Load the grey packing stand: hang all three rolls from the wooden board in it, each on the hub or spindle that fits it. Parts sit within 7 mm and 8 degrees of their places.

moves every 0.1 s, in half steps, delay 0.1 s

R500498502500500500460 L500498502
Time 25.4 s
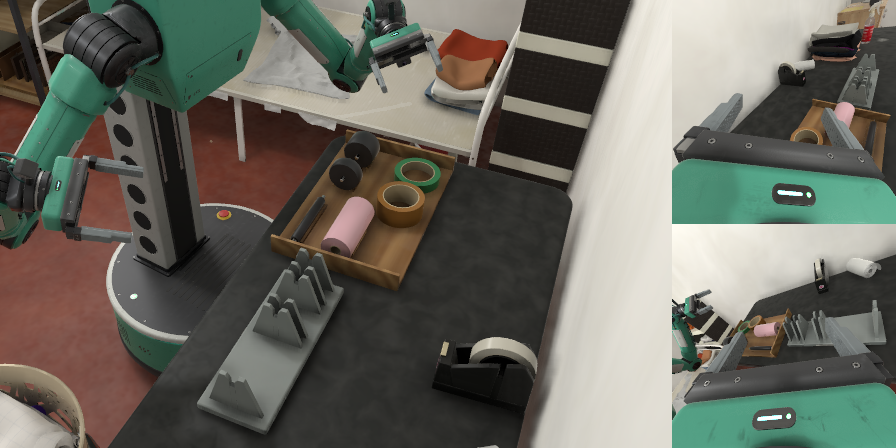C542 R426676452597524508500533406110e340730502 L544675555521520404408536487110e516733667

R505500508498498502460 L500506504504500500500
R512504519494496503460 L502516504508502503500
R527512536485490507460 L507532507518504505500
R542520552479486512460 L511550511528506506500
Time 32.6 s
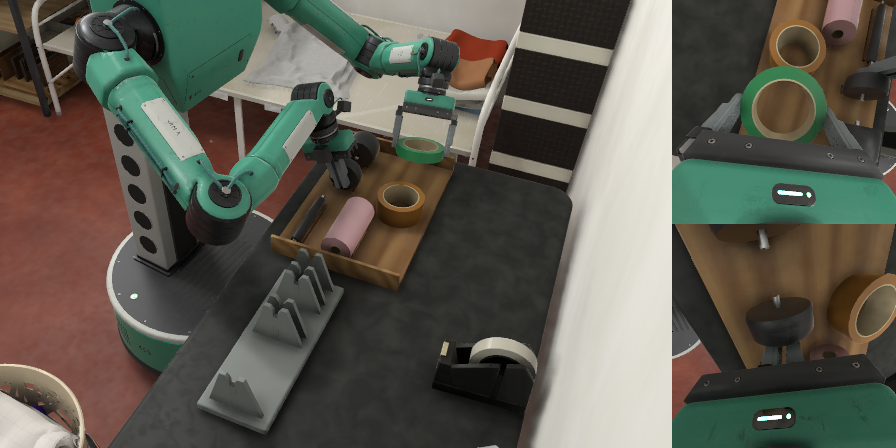C542 R511739545531594487587466463007e454691469 L553722557482578440404500529107e529722666

R498492500 L495468492463500509500
R498482500 L495468492465500509500
R500462500500498500500 L495468494465498511500e462534499
R504438498500496498500 L495468494463498511500
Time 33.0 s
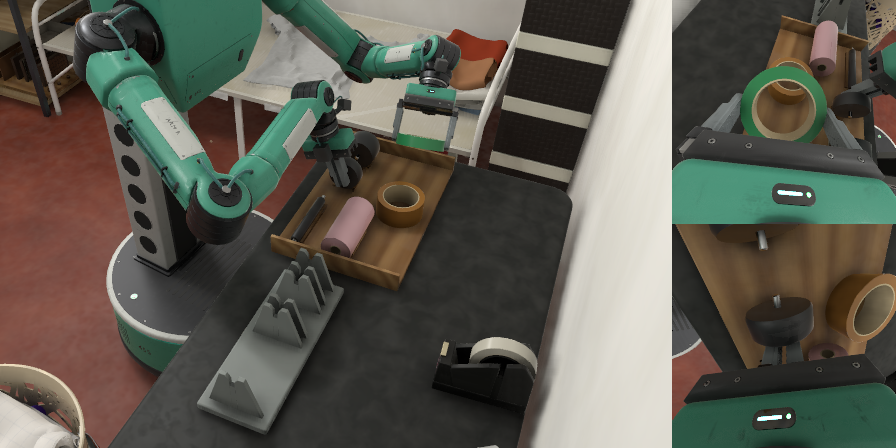C542 R511738545531594487587466463007e454690469 L552715555478557421404501528107e523727669

R514424495498496498500 L497468494463500509500
R531418488498494500500 L496468496463500509500
R550422480500492500500 L496468496465498511500
R569430472500492498500 L494468496465498511500
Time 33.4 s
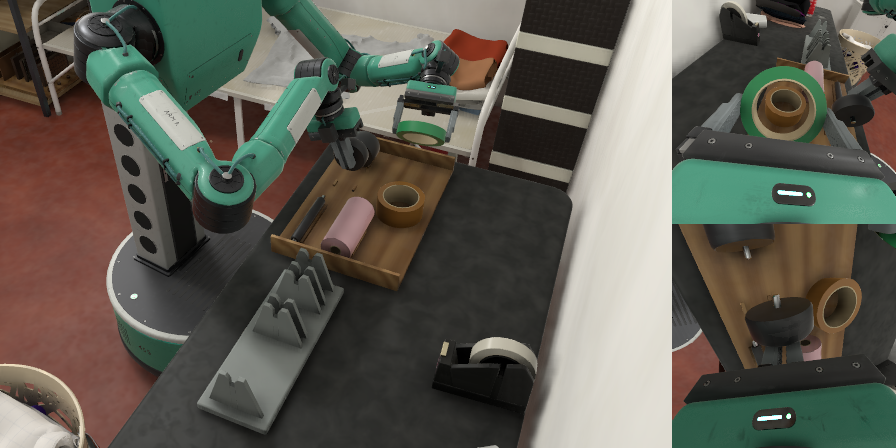C542 R515722544532594487588465467007e458681468 L552709554475531408404501527107e514735668

R579434468498492498500 L494466496463500509500
R583436469498492496500 L496466496463500509500
R583438469498492496500 L496466498465498509500e457530456
R581440470498492498500 L496466498465498511500
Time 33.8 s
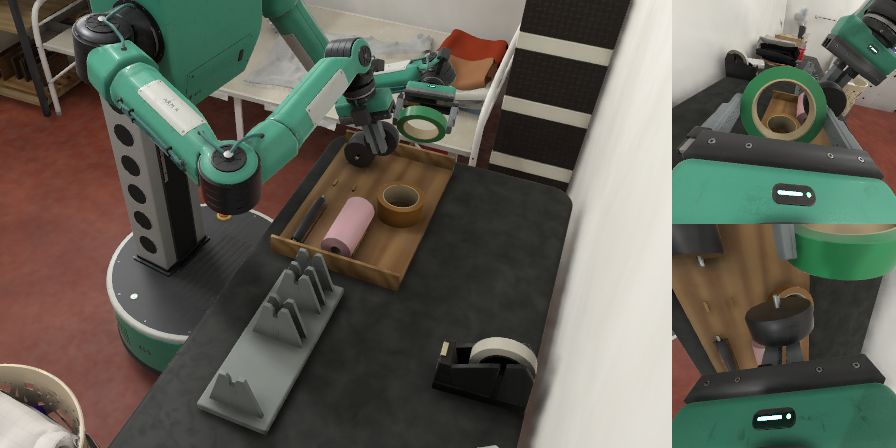C542 R532708537534593489589464472007e461671468 L552701553474503403403501526107e505741663

R567448485500492498500 L496466498463500511500
R548464506 L496468500465500509500
R529482518500498498500 L496474502471500508500
R512492521 L498480502480500504500
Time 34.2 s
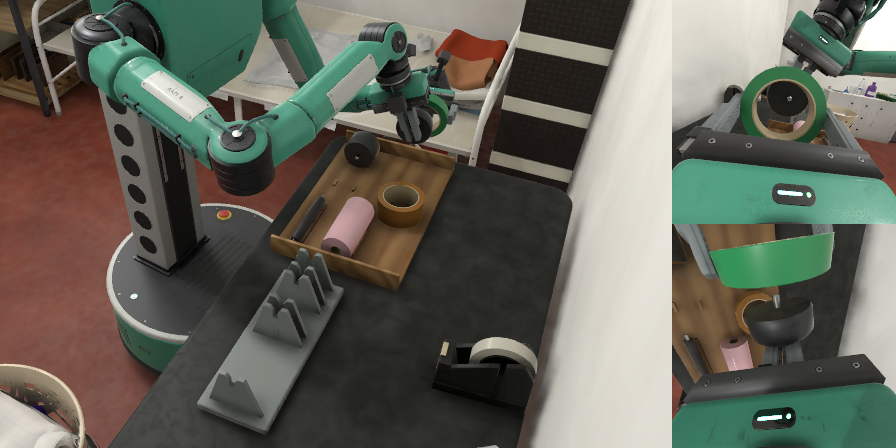C542 R547698534535593491590464477007e467664472 L551695553476476406403500525107e495747653

R503496516 L498488500488500503500
R500498506500500498500
hold
hold
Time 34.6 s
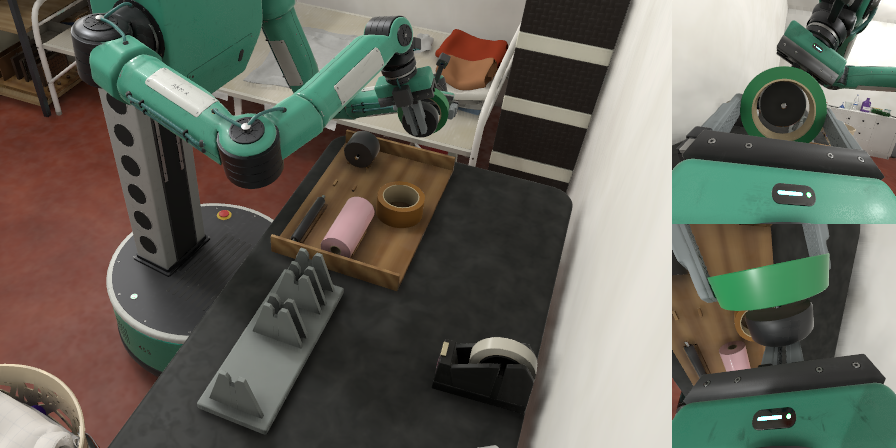C542 R550697537536593491590463477007e469663475 L551692553477465409403500525107e492748648

hold
R498498506
R499500510
R501502514
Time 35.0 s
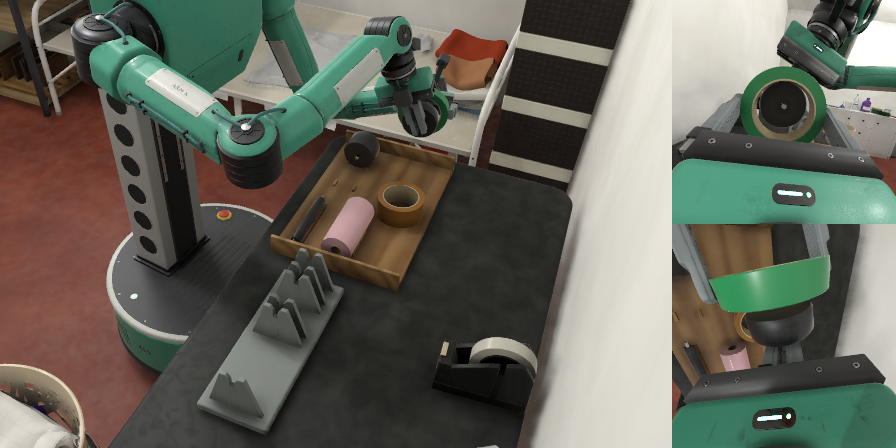C542 R550697538536593491590463477007e469663475 L551692553477465409403500525107e492748648

R501502516
R503500518
R503498518
R503498518
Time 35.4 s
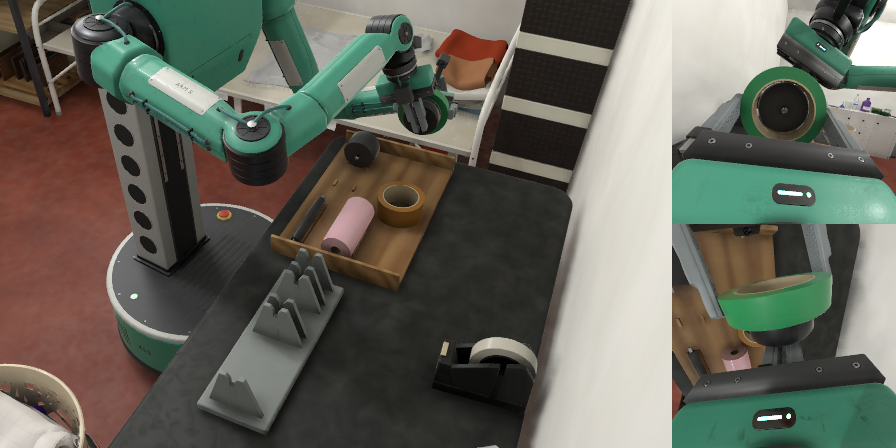C542 R551697541536593491590463477007e471663477 L551692553477465409403500525107e492748649

R503498518
R503498518
R501498518
R501498514
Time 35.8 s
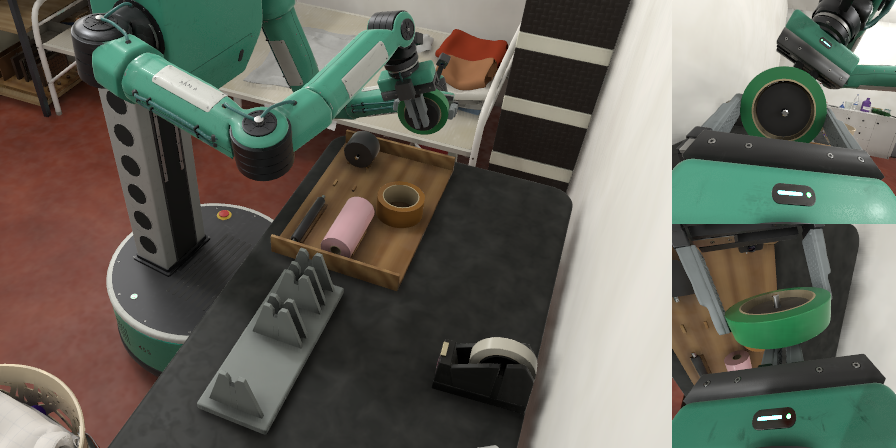C542 R552698545536593491590463477007e473663480 L551692553477465409403500525107e492748649

R499498510
R500496506
hold
hold
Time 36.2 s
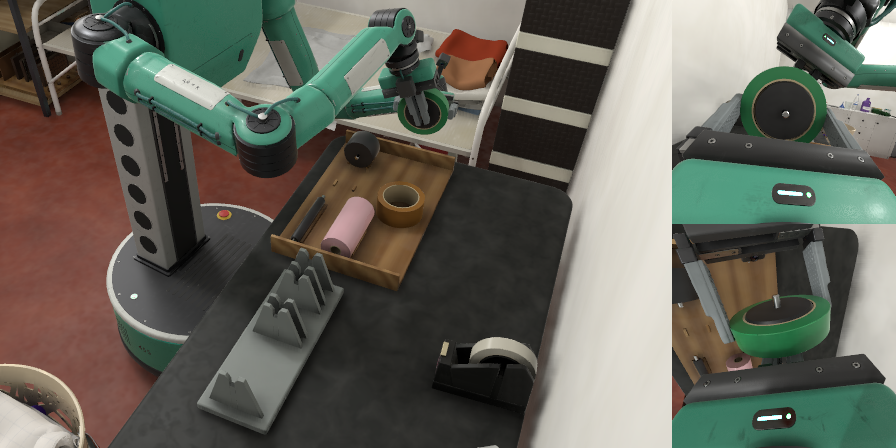C542 R552697548536593491590463477007e475663482 L551692553477465409403500525107e492748649

R496498498
R496498498500502500537
hold
hold
hold
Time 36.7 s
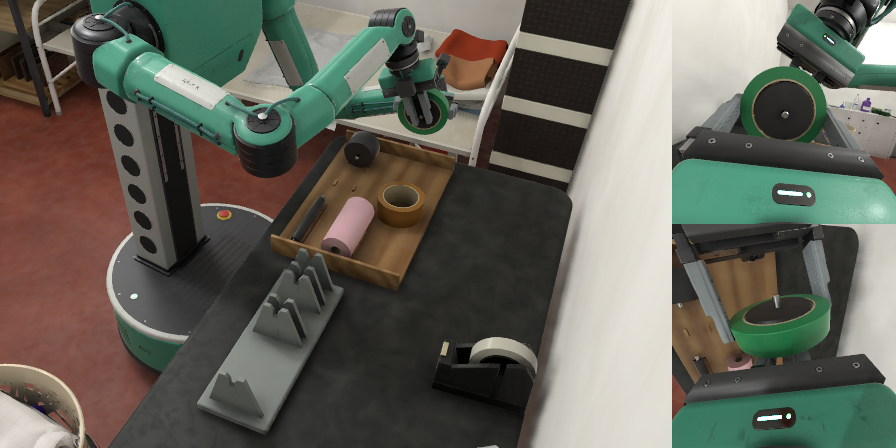C542 R552697547536593491590463477029e475663482 L551692553477465409403500525107e492748649

L496496500
R496496500
R492488499
R484466499
R474444500
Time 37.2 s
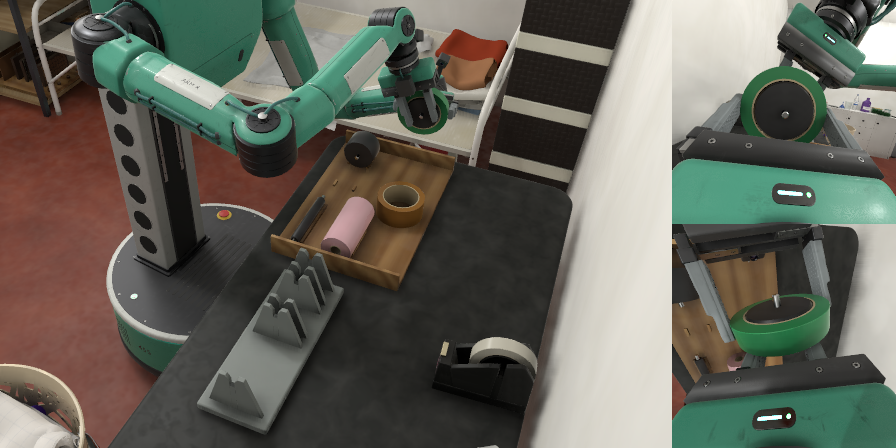C542 R552697547536593491590463477044e475662482 L551692553477465409403500525107e492748649

R469428506502504498500
R471428512504512498500
R482450521508522499500
R496476530512530497500
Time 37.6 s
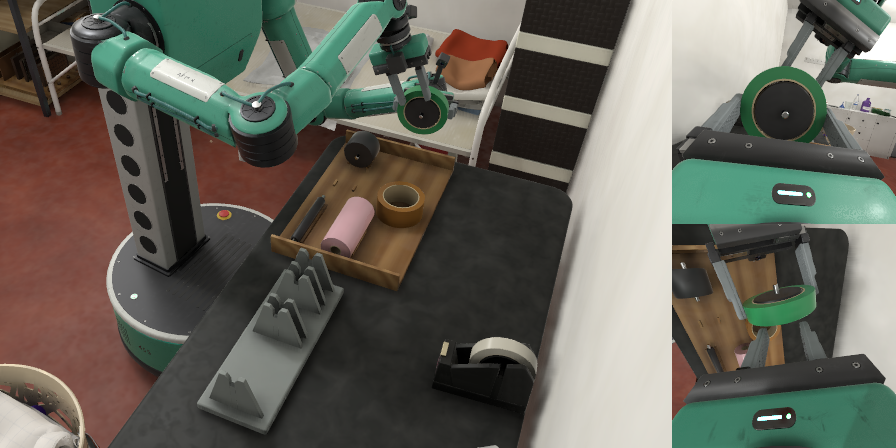C542 R546683548537593491588462472044e474655481 L551692553477465409403500525107e492748649

R502490526514536495500e514488521
R502496520516540495500e507484511
R499498510525558494500
R498500506533578491500
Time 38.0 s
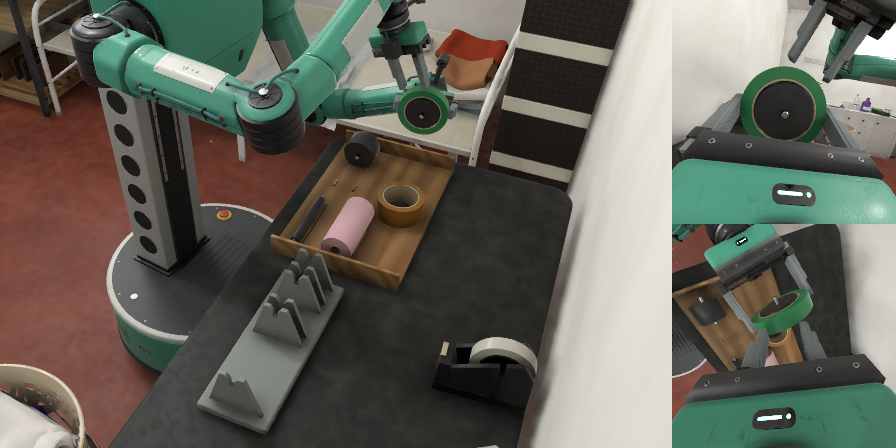C542 R546679554536593491576465446044e477652485 L551692553477465409403500525107e492748649

R500500504535588491500e502498502 Le502502498
R500498504537590491500
R498496504535586489500e500500500
R498500502531578490500e498490498
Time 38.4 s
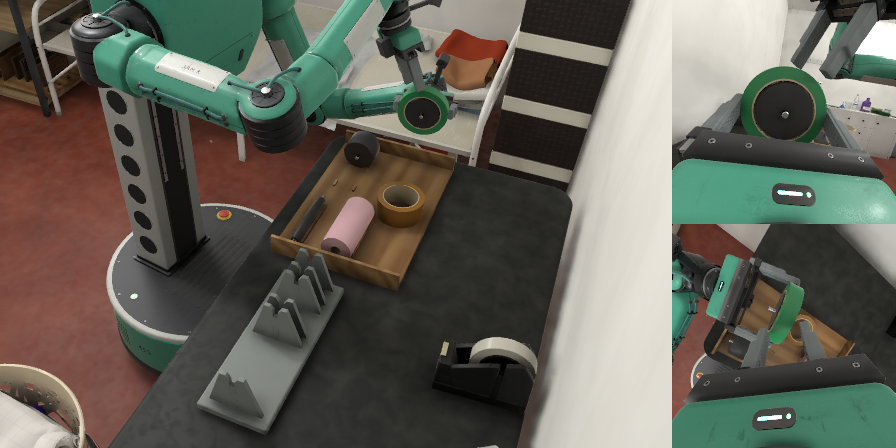C542 R547680555536593491533478408044e478653486 L551692553477465409403500525107e492748649

R504510498525560494500
R508526497516540495500
R510530497508520497500
R508526497
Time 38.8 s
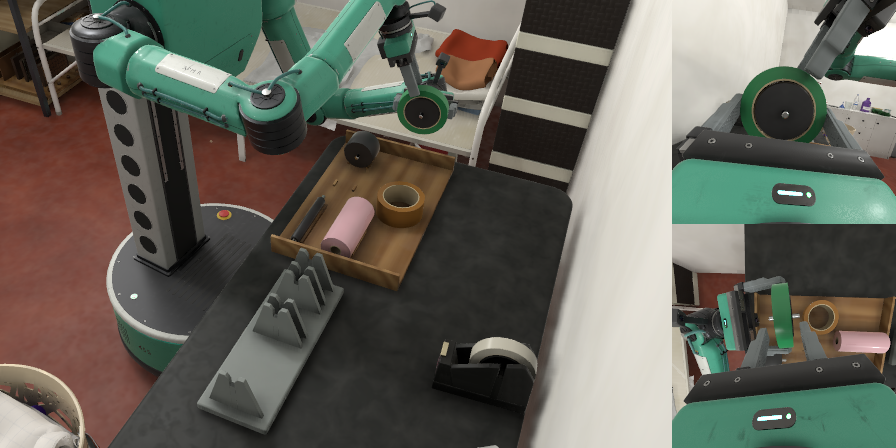C542 R548683555536593491478499402044e478655486 L551692553477465409403500525107e492748649

R504518498
R502510498500500500500
R500504500
hold
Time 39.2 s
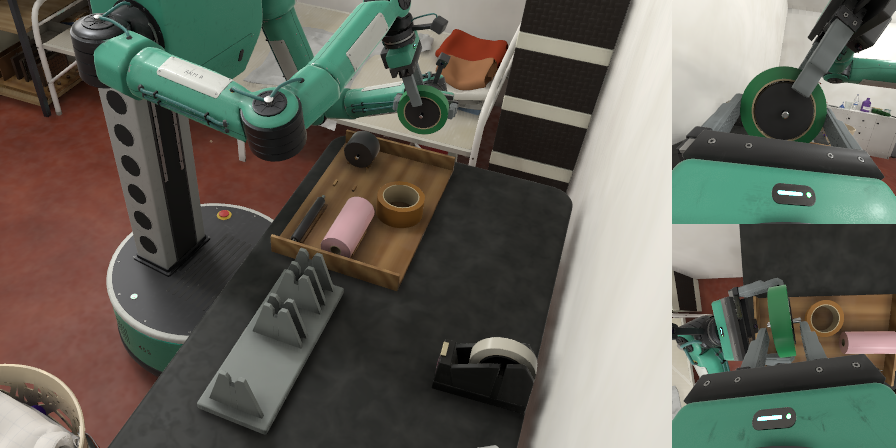C542 R550687555536593491475500403044e478657486 L551692553477465409403500525107e492748649

R496498500
hold
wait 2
R498498500500500500460
R498498500500500500460
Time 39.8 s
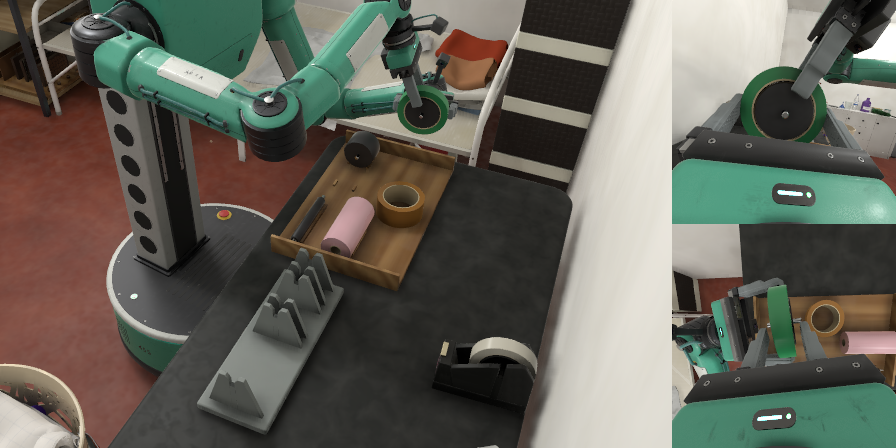C542 R550688555536593491475500403044e478658486 L551692553477465409403500525107e492748649

R496498500500500500460
hold
hold
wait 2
L498498500500500500510
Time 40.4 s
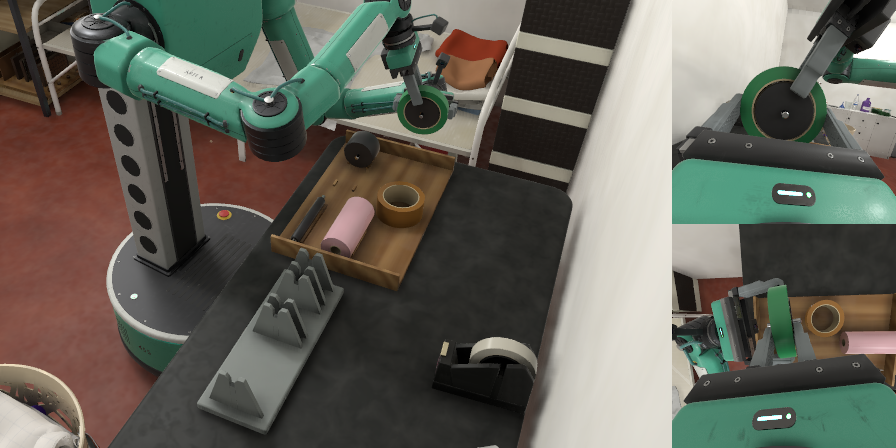C542 R550688555536593491475500403027e478658486 L551692553477465409403500525107e492748649

hold
R498496498
R495496492 L499502508
R492496479 L503506518
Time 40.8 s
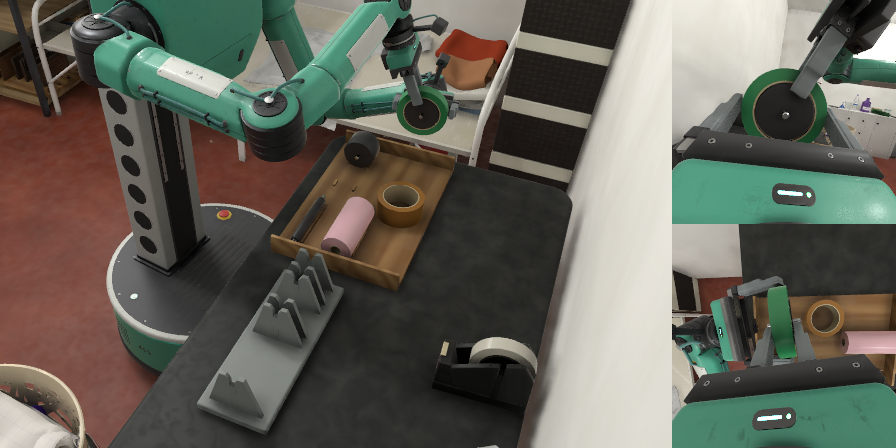C542 R550688555536593491475500403027e478658486 L551692553477465409403500525110e492748649

R479498460 L504510524504500498500
R465500441500502500500 L502514522510500497500
R450502422500504502500 L498516506521500494500
R439504413502504502500 L491518489529500490500
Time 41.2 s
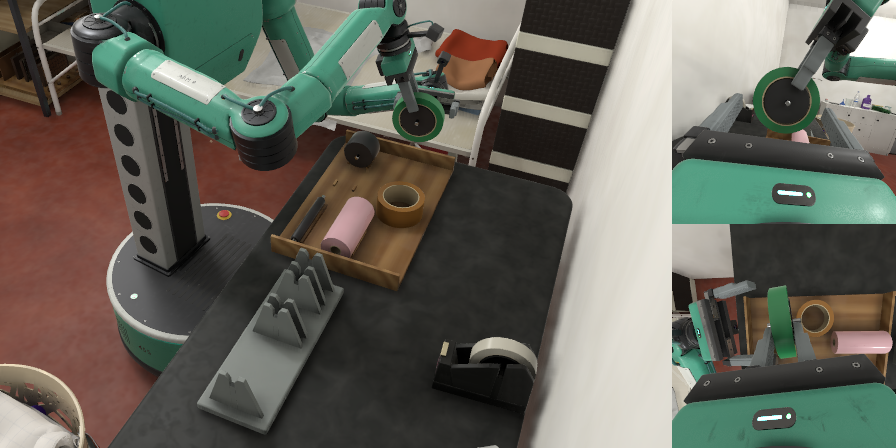C542 R546688546536593491475500403027e473658479 L552695558476469408403500525110e493748653

R433506410502506502500 L490516479533500491500
R431506410500506504500 L490516477533502491500
R431504408500504504500 L490516477535502489500e547474518
R433504410502504502500 L490518479535500489500
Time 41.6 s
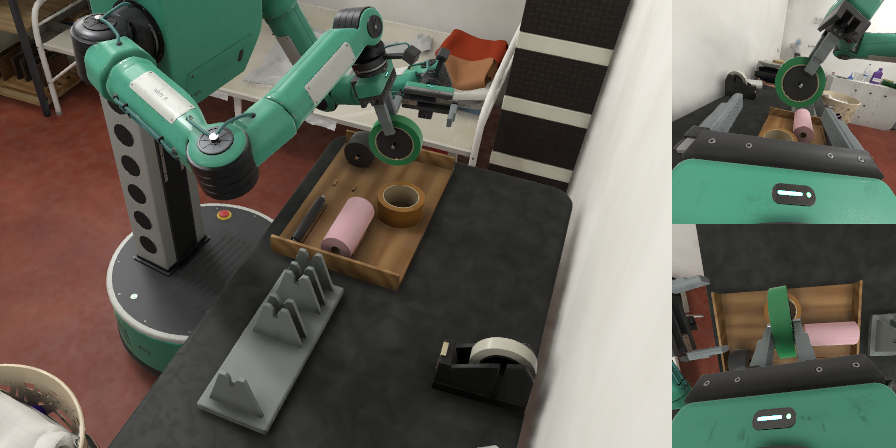C542 R534689529535593490471500404027e457661463 L551698555475490404403500525110e501744661

R433506410502506502500 L488518479535500491500
R433506410500506504500 L490516479535502491500
R433504410500506504500 L492516481533502491500
R433506408500506504500 L491516483533500491500
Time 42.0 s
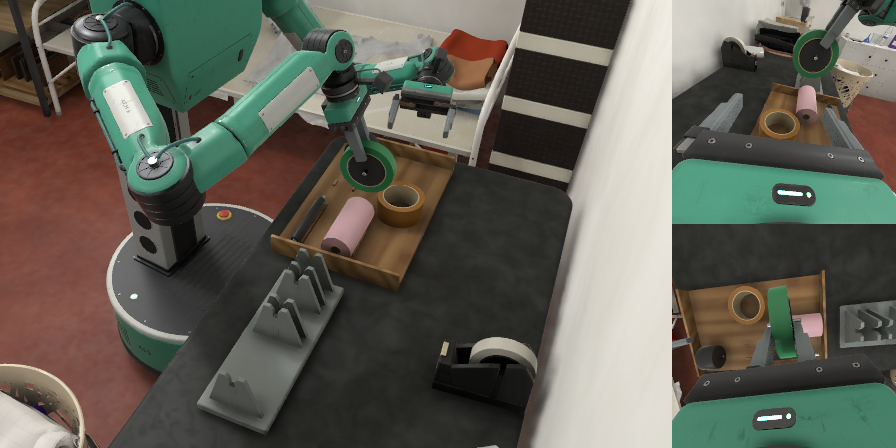C542 R520691509532594490468501405027e436663450 L549703550474517405403501526110e511737663

R433506410500504502500 L489516483535500489500
R435504412500504502500 L489516483535500489500
R440508419500504502500 L491516483533500491500
R446512427500504502500e409494487 L493516483533502491500
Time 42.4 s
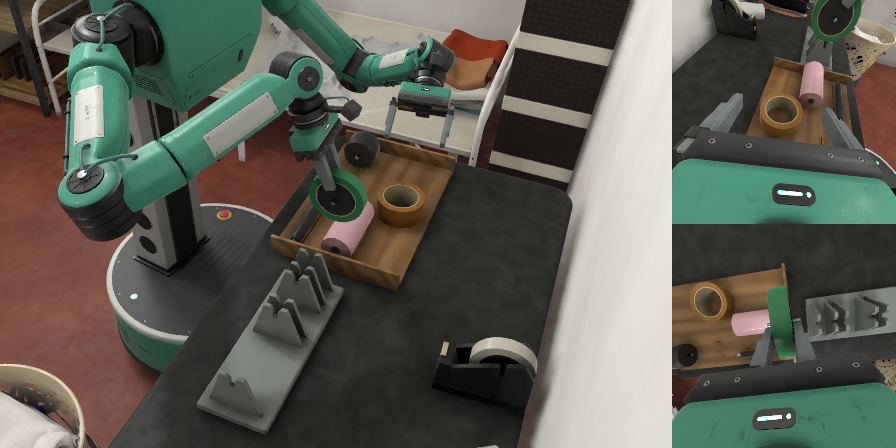C542 R503693486530595489464500407027e413664442 L547707545477546414404501527110e522730662

R455516440 L493516485535502491500
R464518451 L491514485535500491500
R475516466 L491514485535500489500e532468452
R484508479 L491516485533502489500
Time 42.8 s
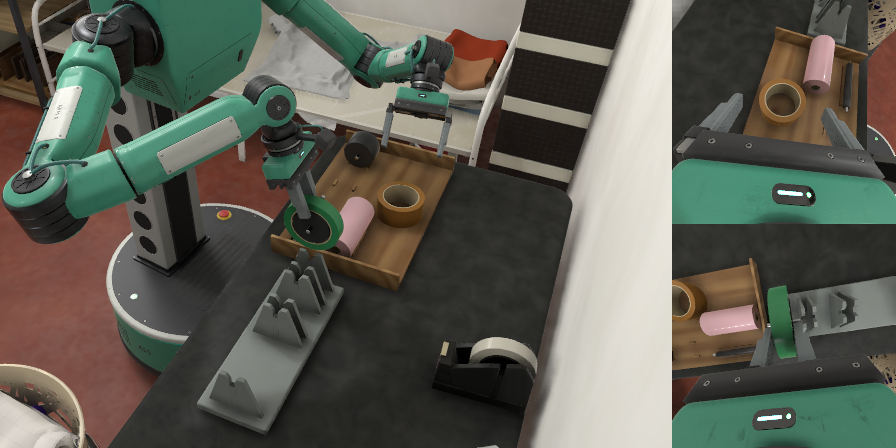C542 R493697472529595488463500407027e395664440 L546712541480568430404501528110e531722655

R493502491 L493526487533502491500
L493538489535500491500
L493550489533500491500
L495558490531500490500
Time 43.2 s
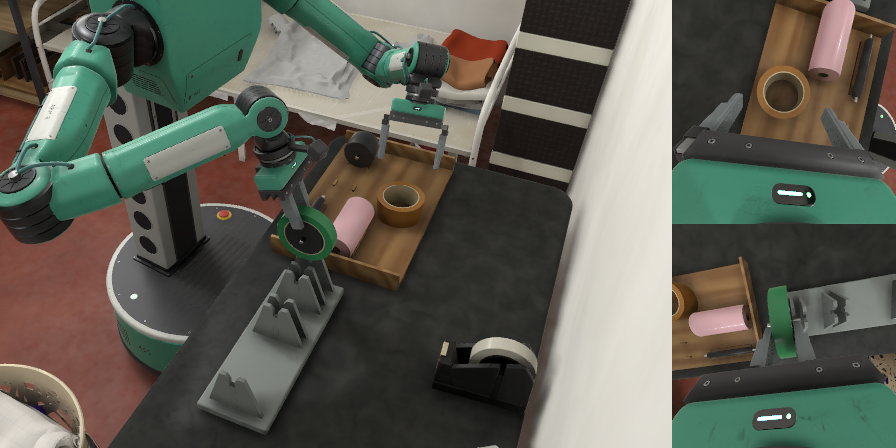C542 R491698469529595488463500407027e391664440 L544718538485585450404500529110e536716645

L495548494523500494500
L496530496514500495500
L498512500
L498502502
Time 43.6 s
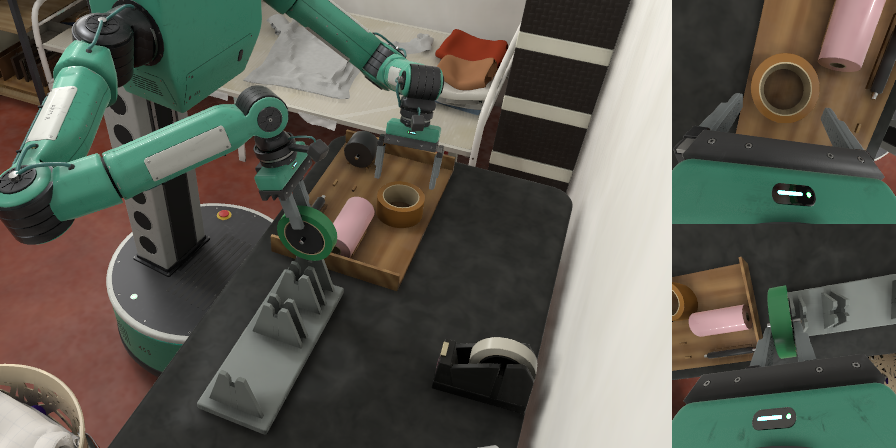C542 R491698469529595488463500407027e391664440 L543728535490594466404500529110e537714639

L498498504500500500500
hold
R498498502 L500498502
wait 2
L502500504
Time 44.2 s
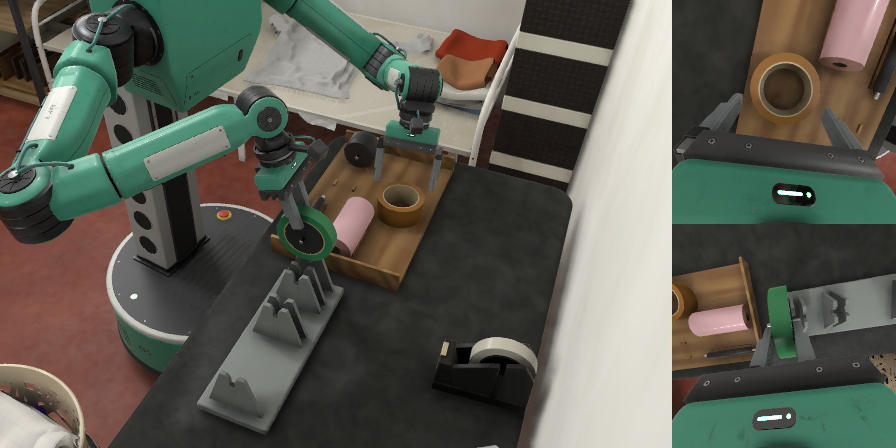C542 R491698469529595488463500407027e391664440 L543729535490594467404500529110e537714638

hold
L500498502
hold
hold
R500502504 L498510502
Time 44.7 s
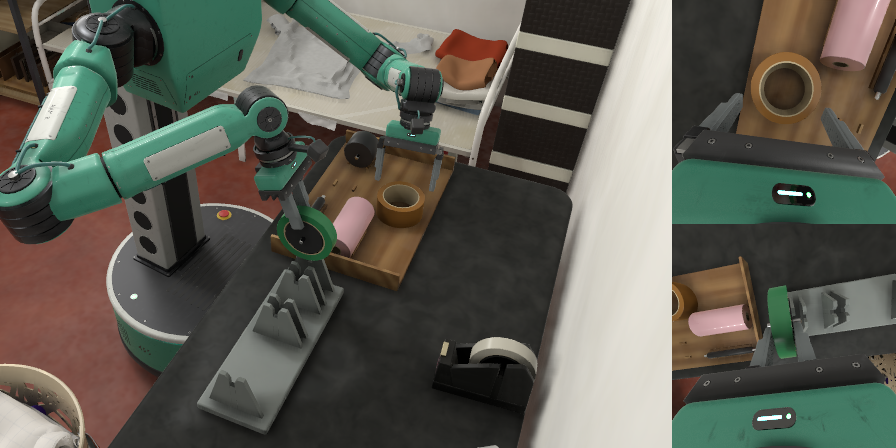C542 R491698469529595488463500407027e391664440 L544729535490594467404500529110e537714638

R500508504500502500500 L496522500
R498514506502502500500 L496536496e486518497
R498520506 L495542490e485520493
R498526504 L493534483e487514487
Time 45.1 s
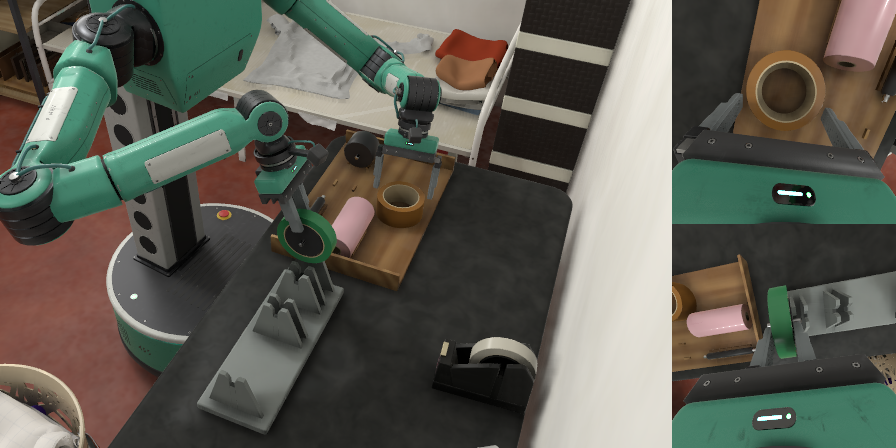C542 R491700469529595489462500408027e391664440 L543734535490594467404500529110e536716639

R498528502 L492520479
R500528502 L492510481
R500528504 L495502488
R500528504 L498498494
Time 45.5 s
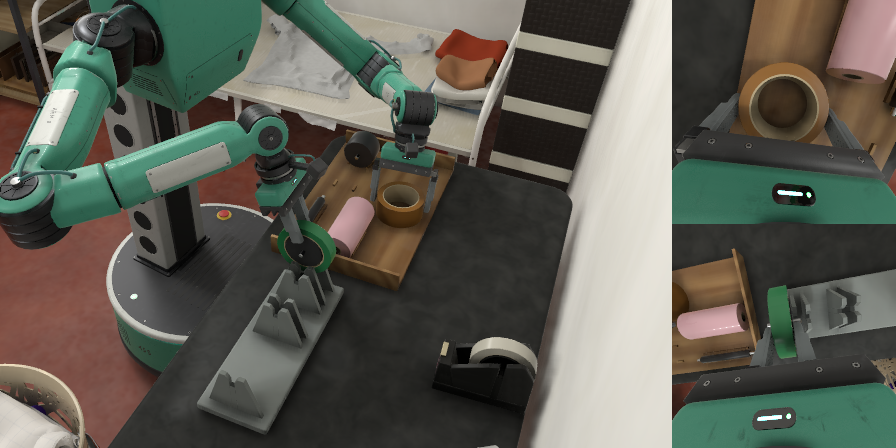C542 R491708469528595489462501408027e390667441 L541740530490594467404500529110e534718635

R500528504
R498528502
R498528504
R500524504
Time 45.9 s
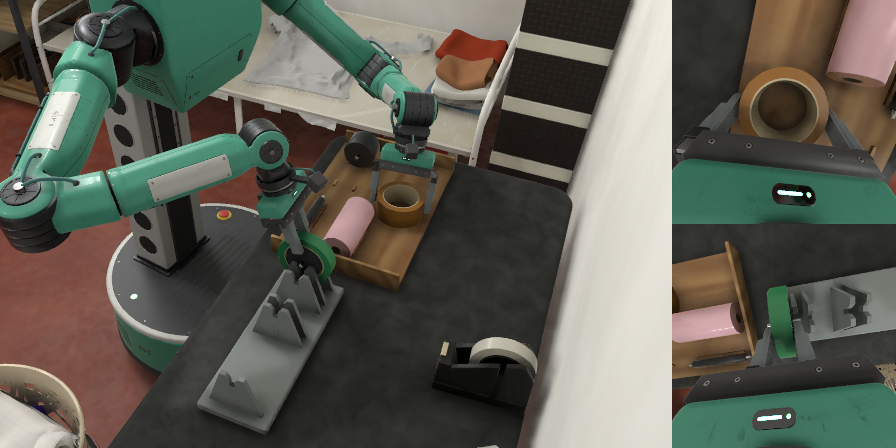C542 R491715469528595489462500408027e389669441 L541740529490594467404500529110e533718634

R500520502
R500512502
R500506504
R500502504
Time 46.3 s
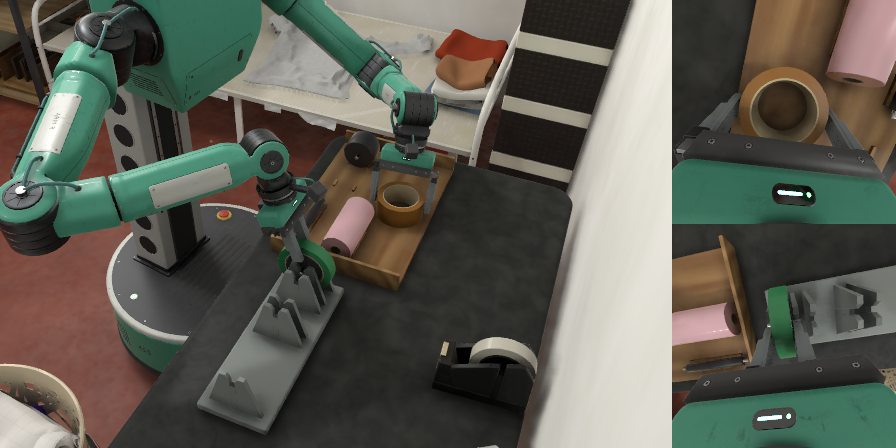C542 R491719469528595489462500408027e389671441 L541740529490594467404500529110e534718635

hold
hold
hold
R498496504500500500515 L500498504500500500460
L500498504500500500460
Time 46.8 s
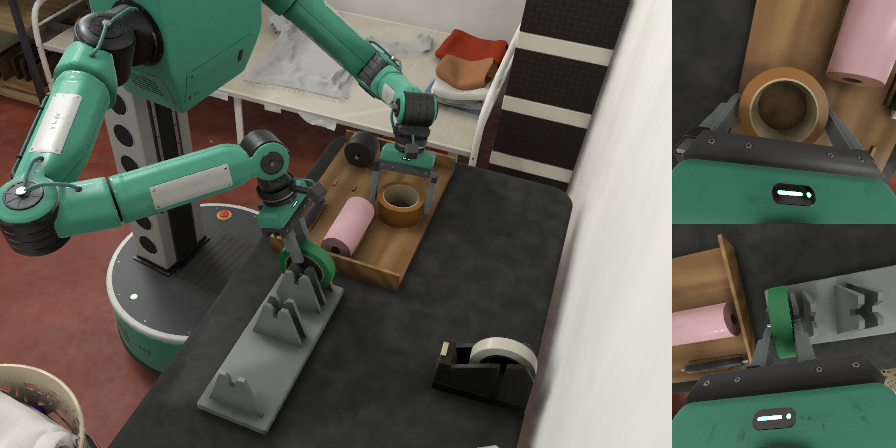C542 R491720469528595488462500408027e389671441 L541740529490594467404500529110e534718635

R500498502 L498498502500500500490
L498498502500500500490
R498494502 L500494502500500500490
R494484503 L500484502498500502500
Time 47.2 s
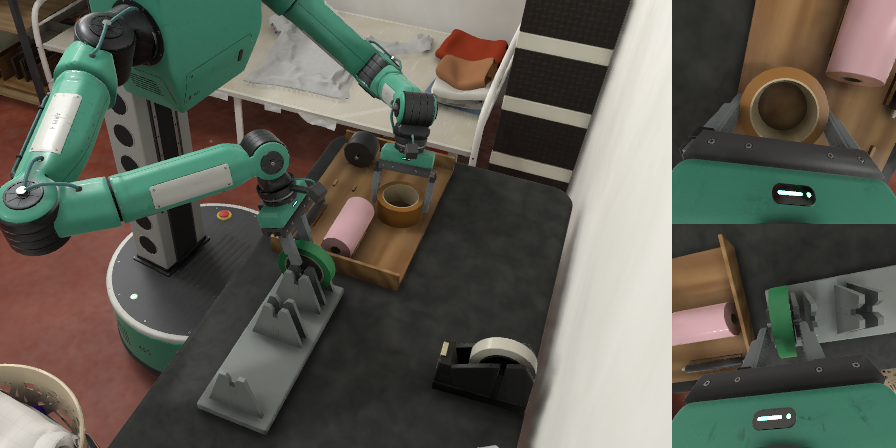C542 R491720469528595489462500408042e389671441 L541740529490594467404500529103e533718635

R489468507 L500464504492500503500
R485448511 L501442508484500505500
R488442521498494500500 L503430512475500506500
R495452536496486502500 L507428517469500508500
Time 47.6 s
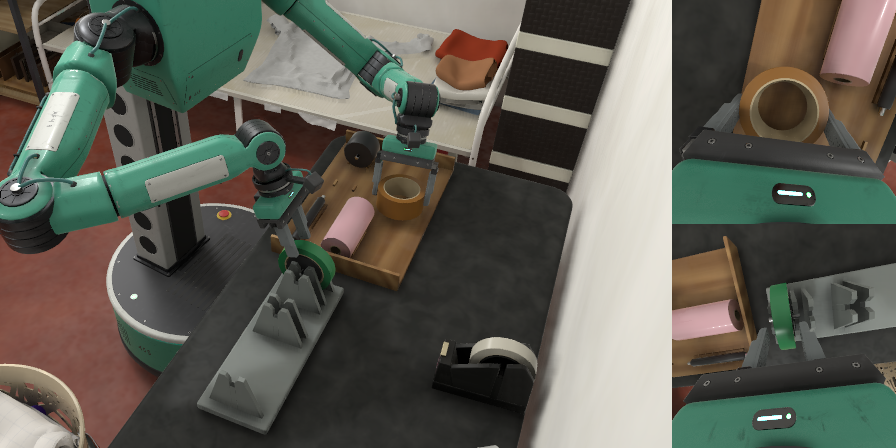C542 R489713470529595489462500408042e388669441 L541733530488592461404500529103e535717636

R506472553492478503500 L508438523465500509500e488520545
R515492567490472503500e558500501 L512454529465498511500
R520504576490468503500e564502501 L515466535465498511500
R522508576490468503500 L517470540463500509500
